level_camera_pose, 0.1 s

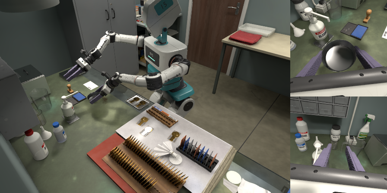R -554 705 1166, -74 41 -54, -59 1 81, 49. L -385 844 1122, -76 65 6, 8 0 100, 104. Base. Camera 942, -2 60 80, 100 3 0
R361676541426541446441501581049 L404711530424565506508500600104 B500500500

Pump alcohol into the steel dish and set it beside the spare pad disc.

R361679529433538436431501573026 L393709533425565514519500598094
